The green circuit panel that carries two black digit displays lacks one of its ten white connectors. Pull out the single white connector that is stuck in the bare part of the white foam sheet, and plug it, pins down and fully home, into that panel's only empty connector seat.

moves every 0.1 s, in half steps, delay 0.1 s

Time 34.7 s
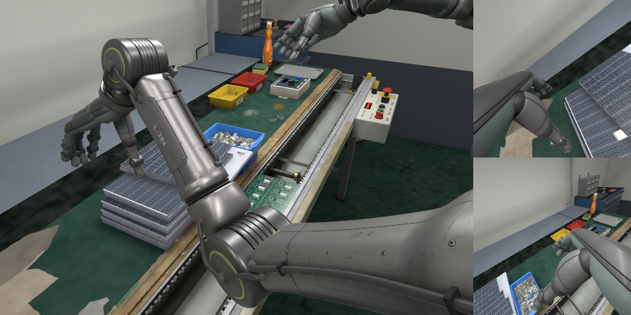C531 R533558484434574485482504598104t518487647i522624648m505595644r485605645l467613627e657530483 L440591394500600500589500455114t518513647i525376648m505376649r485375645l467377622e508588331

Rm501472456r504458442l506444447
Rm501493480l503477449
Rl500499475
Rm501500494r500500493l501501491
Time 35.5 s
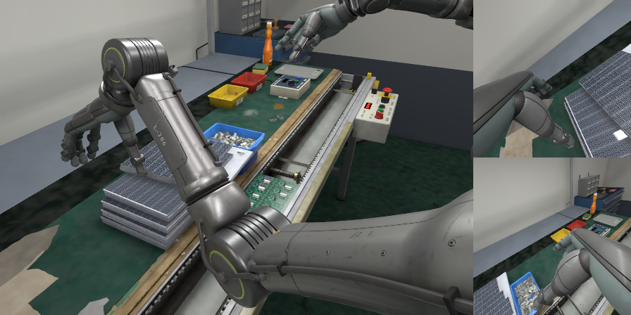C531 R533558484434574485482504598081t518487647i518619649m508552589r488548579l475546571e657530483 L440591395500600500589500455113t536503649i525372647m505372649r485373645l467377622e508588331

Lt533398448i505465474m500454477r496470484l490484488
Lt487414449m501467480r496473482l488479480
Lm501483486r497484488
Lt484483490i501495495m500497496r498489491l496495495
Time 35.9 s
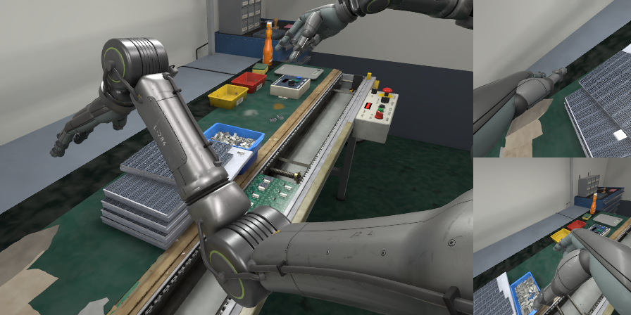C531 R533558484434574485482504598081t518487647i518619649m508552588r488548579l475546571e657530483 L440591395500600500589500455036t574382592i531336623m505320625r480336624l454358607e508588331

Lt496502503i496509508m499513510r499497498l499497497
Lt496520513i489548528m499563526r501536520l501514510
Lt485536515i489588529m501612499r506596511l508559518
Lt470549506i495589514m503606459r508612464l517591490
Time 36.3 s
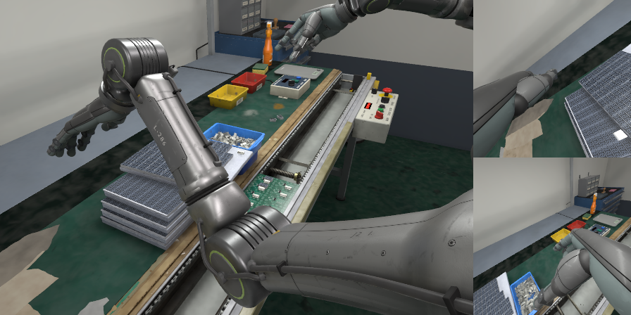C531 R533558484434574485482504598081t518487647i518619649m508552588r488548579l475546571e657530483 L440591395500600500589500455010t566392601i522365644m504363647r480356637l454366614e508588331

Lt464548495i500555500m502559441r507575441l517575455
Lt474530492r503523451l517533450
Lt487515494i500505499l506505477
Lt494504496m500500497r500500493l501501493
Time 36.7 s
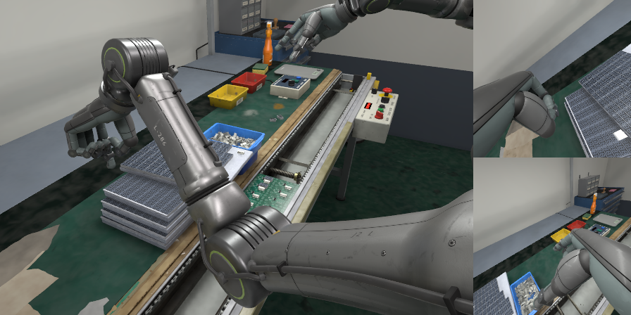C531 R533558484434574485482504598081t518487647i518619649m508552588r488548579l475546571e657530483 L440591394500600500589500455000t529443600i520436650m507448590r488452583l474454576e508588331

Lt498503497i500504499l500500497
Lt498502498i500504499
Li501505499
R500498496t500505501i499500500 L502498498
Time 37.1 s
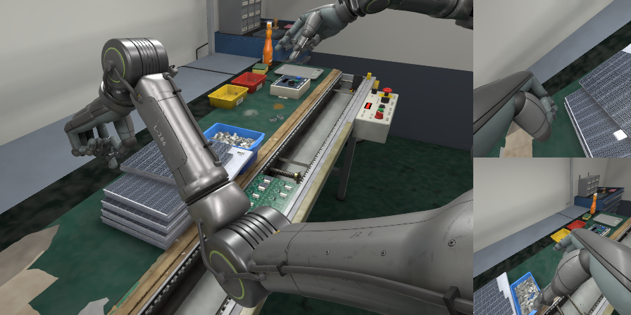C531 R533558484434574485482504598081t518487647i518619649m508552588r488548579l475546571e657530483 L440591395500600500589500455000t526447596i520440649m507448589r488452579l474454572e508588331

R497502490504496498500t500508501i500496500 L504498506504506500500
R489506481508492497500t500511501i500493500 L507500516506514500500
R480510473512486495500t500511500i500491499 L512502529510524501500
R474516464516482493500t500511500i500491499 L518504539512532499500
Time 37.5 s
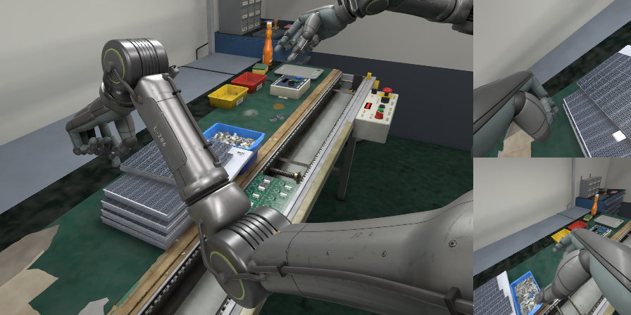C531 R532558483436575485480502598067t518497648i518612650m508552588r488548579l475546571e655533484 L440591396500600501587501451000t525447595i521444648m507448589r488452579l474454572e508588331

R469520456519480491500t500510500i500491500 L521506549516538499500
R467524450521478489500t500510500i500490500 L527508554518542499500
R463528446523476487500t500511500i500489500 L529508556520546499500
R462530443525474488500t500510500i500489500 L532508556520546499500
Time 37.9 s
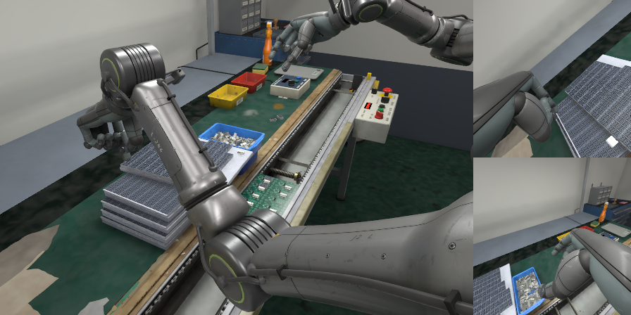C531 R528562476441580486469493595048t518510648i518600649m508552588r488548579l475546571e646551483 L443593405501600509576505435000t525447595i521444648m507448589r488452579l474454572e508589331

R462534441525472488500t500510500i500489500 L535508554520548499500
R464534440525472488500t500509500i500489500 L537508554520546499500
R466536440525472488500t500510500i500489500 L539510553520548499500
R468538440525472486500t500510500i500489500 L541510553520548497500
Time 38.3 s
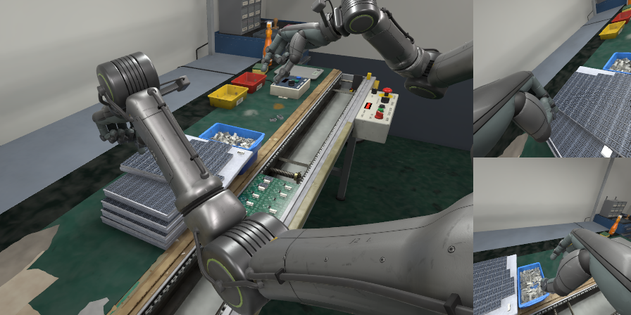C531 R522569467449586490453483586026t518524648i518584649m508552588r488548579l475546571e628576475 L449595415505598518554513417000t525447595i521444648m507448589r488452579l474454572e507589329

R470538440525472486500t500510500i500495500 L543510551522548497500
R472540440525472486500t500504500i500496500 L543508549522546497500
R474542438525472488500t500504500 L545510549522546499500
R476542438527472488500t500507498i501491498m500500499r500500499l500500499 L547510547520546499500
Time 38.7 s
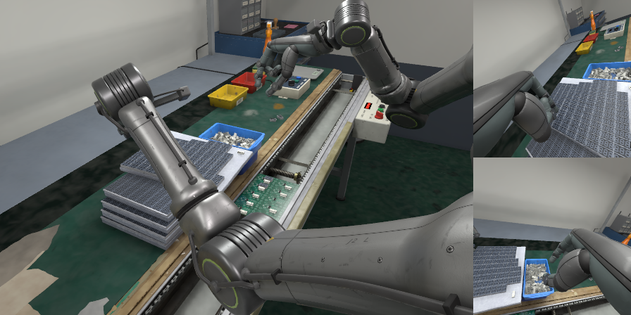C531 R518575459456590494440476577015t518532648i518578649m508552588r488548579l475546571e618588466 L455596423511596525535520409000t525447595i521444648m507448589r488452579l474454572e506589329

R478544438527470488500t500501500i500499500m499500500l501500500 L549510547520548499500
R480546439527470488500t499500500l501500500 L549508545520548499500
R484548441525472488500t500498501m500500501 L549508543520548497500
R486548441525472488500 L549510543520548497500
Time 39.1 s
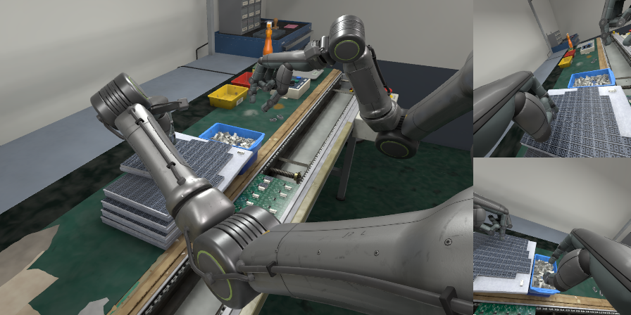C531 R514583449464593501426470561012t518535648i518576649m507552588r488547578l475546571e607606447 L464598432519593532508531405000t525447595i521444648m507448589r488452579l474454572e504586330

R487544445523474487500 L551510541520548497500
R489542447523476487500 L552510539520546499500
R493536455519478489500 L548508535518542499500
R494532462517482491500 L542506529516536499500
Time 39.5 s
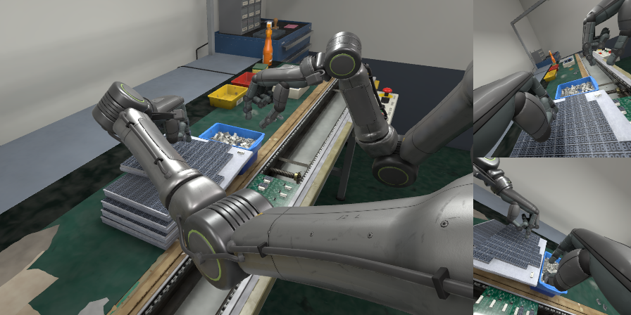C531 R513589443469595508418469548012t518534648i518576649m508552589r488547578l475546571e603613434 L471600438527590535487539409000t525447595i521444648m507448589r488452579l474454572e501581333

R498524470512486493500 L535504522512528499500
R498520476510488495500 L527502516510520499500
R499512484
R501506488 L510498503504506500500
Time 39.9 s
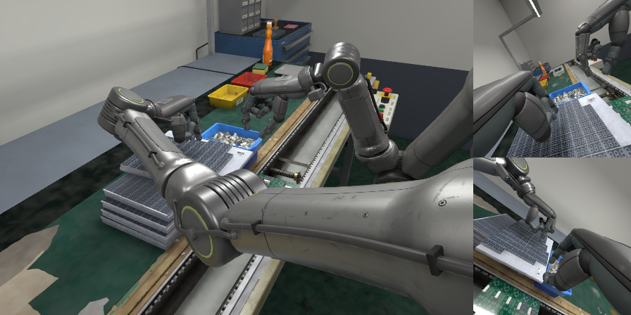C531 R512594438472595512413469539012t518534648i518576649m508552589r488547578l475546571e600618423 L476601442533587536474545415000t525447595i521444648m507448589r488452579l474454572e499575336

L504498498
hold
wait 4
R500496496 L502496494
hold
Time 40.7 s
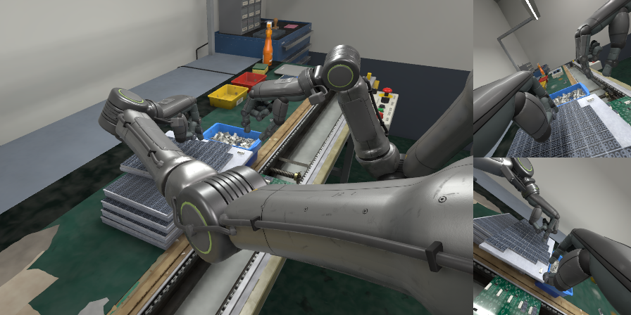C531 R512594438472595512413469538012t518534648i518576649m508552589r488547578l475546571e600619421 L477601443534587536472546415000t525447595i521444648m507448589r488452579l474454572e499574337

hold
R502496496 L502496494
hold
hold
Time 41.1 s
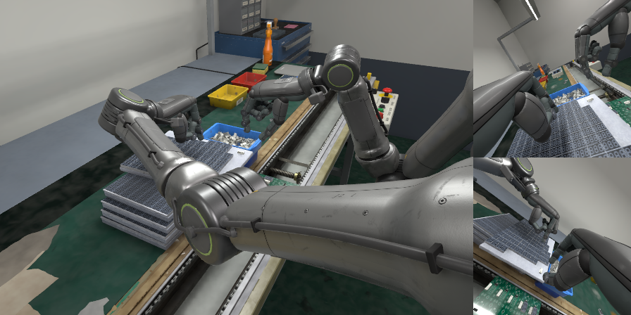C531 R512594437472595512413469538012t518534648i518576649m508552589r488547578l475546571e600619421 L477601442534587536472546415000t525447595i521444648m507448589r488452579l474454572e499575337

hold
R492504503498500496500t500503500i500498500 L504504500
R481512511495500490500t500507500i500495500 L506510502
R471524518493500482500i500495500 L508518506
R464532524491500477500t500503500 L508522506
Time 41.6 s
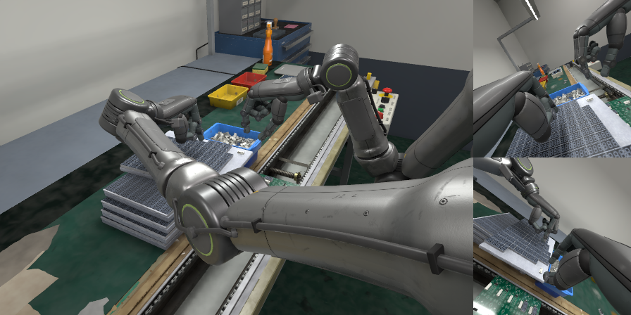C531 R511595438474596512412471538008t518537648i518574649m508552589r488547578l475546571e599618422 L477601443534587536472546415000t525447595i521444648m507448589r488452579l474454572e499575337

R464536524490500475500t501512496i502488496m500500498r500501499l500500499 L508526506
R469538522490500475500t500502500i500498500m500499500r500500501l499500500 L506526506500500500500
R475534516491500479500t500507498i501493498m500500499r500500499l500500499 L506524504
R481532511493500482500t501514495i502487495m500500496r500500497l500501497 L504520502
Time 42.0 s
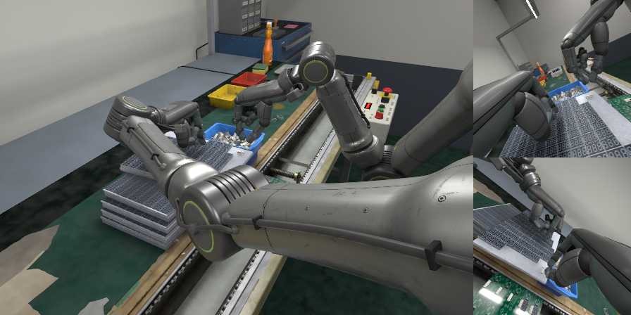C531 R506602442488599505409487539000t518546647i519566648m508552588r489548578l474546570e592615426 L478606444534587536472546415000t525447595i521444648m507448589r488452579l474454572e500574338

R488524505495500488500t500497501i500503501m500500501r500500501l500500501 L504514498
R494518502497500490500i499506502m500500502r500500502l500500502 L502508498
R496510500i499506502l500500502
hold
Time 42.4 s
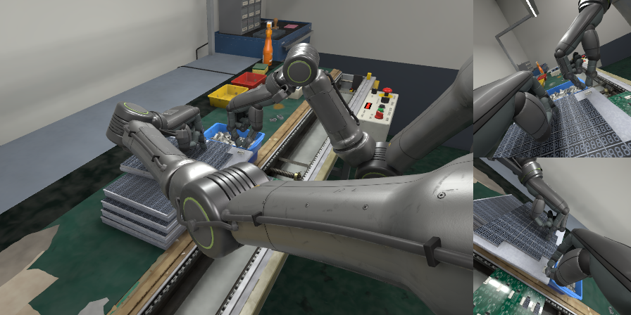C531 R504606443495600502408494540000t518545647i519566649m508552588r489548578l474546571e589614427 L478609445534587536472546415000t525447595i521444648m507448589r488452579l474454572e500573338

hold
R500498498500500500500 L502498496i499498501
hold
hold
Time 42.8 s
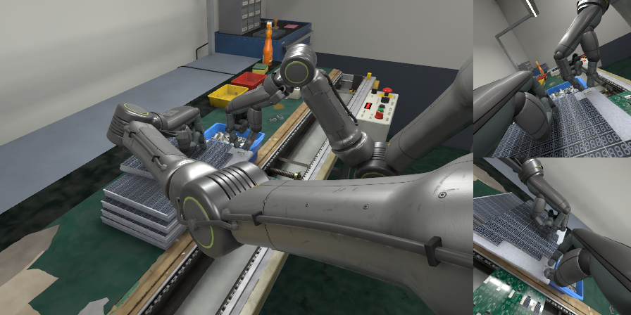C531 R504606443496600502408495540000t518543648i519569649m508552589r489548579l474547571e589614426 L478609445534587536472546415000t525447595i521444648m507448589r488452579l474454572e500573338

R500500498 L502500496
R500504498 Li499500500
R500506498 L502502496i500501500
R500508498 L502504496i499500500
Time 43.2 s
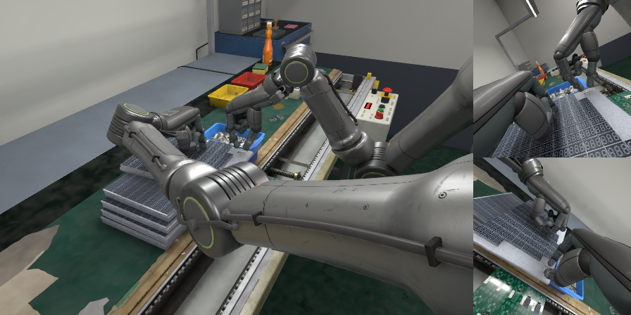C531 R504607443496600502408495540000t518543648i519569649m508552589r489548579l474547571e589614426 L478609445534587536472546415000t525447596i520443648m507448589r488452579l474454572e500573338

R500506498 Li500499500
R502506498 L502504496
R502504498
R502504498 Li499497501
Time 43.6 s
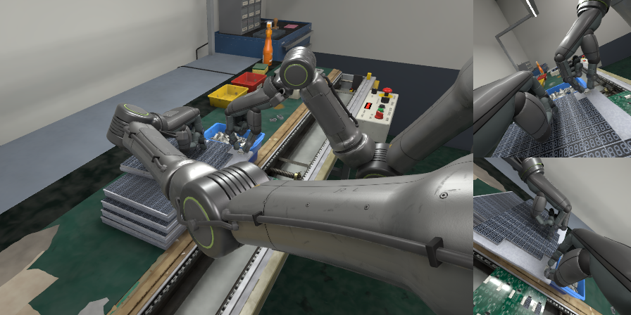C531 R504608444496600502408495540000t518543648i519569649m508552589r489548579l474547571e590614426 L478609445534587536472546416000t525447595i521444648m507448589r488452579l474454572e500573338

hold
R500500498 L502504496
hold
hold
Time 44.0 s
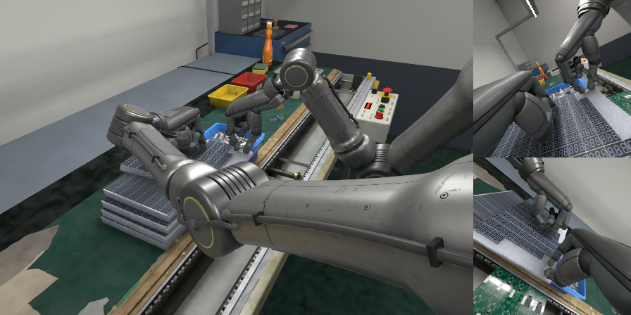C531 R504609444496600502408495540000t518543648i519569649m508552589r489548579l474547571e590615425 L478609445534587536472546416000t525447595i520443648m507448589r488452579l474454572e500573338

Rt500499500 Li500499500
hold
Rt499501500i500497500
Rt499500500i501496500 Li499497501
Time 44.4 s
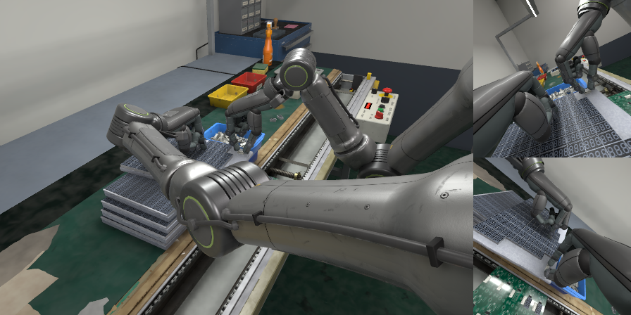C531 R504609444496600502408495540000t518543648i519569649m508552589r489548579l474547571e590615425 L478609445534587536472546416000t525447595i521444648m507448589r488452579l474454572e499573338

Ri501495500 Li499496501
Ri501494500 Li499497501
Rt500502500i500497500
Rt501510498i501491497m500500498r500500498l501500499
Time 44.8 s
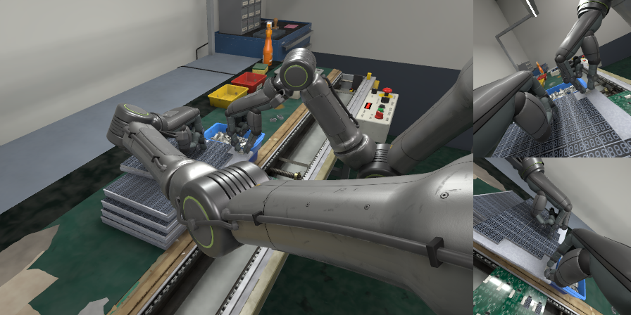C531 R504608444496600502408495540000t518543648i520565650m508552589r489548579l474547571e590615425 L478609445534587536472546416000t525447595i520443648m507448589r488452579l474454572e499573338

Rt501512497i501490496m500500497r500501497l501500498
Rt501513497i501491497m500500496l500500497
Rt501512497i502490497r500501498 Li500499500
Rt501513496i502489496m500500498r499500498
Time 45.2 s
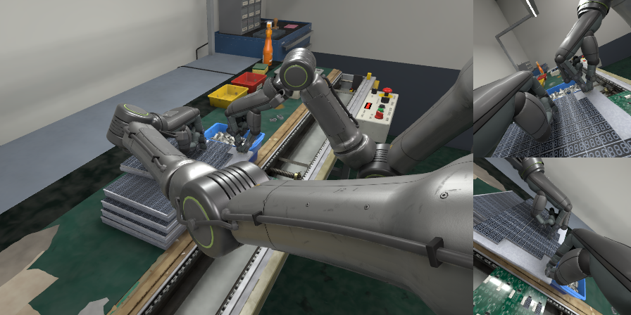C531 R504609444496600502408495540000t518547648i520560649m508552586r489548576l475547569e590615425 L478609445534587536472546416000t525447595i520442649m507448589r488452579l474454572e499573338

Rt501513495i502488495l501501499 Li499500500
Rt502514495i502486494m500500499 Li500501500
Rt502514495i503485494m500500499r500500499 Li500504499
Rt502515495i503483494l500500499 Li500501500
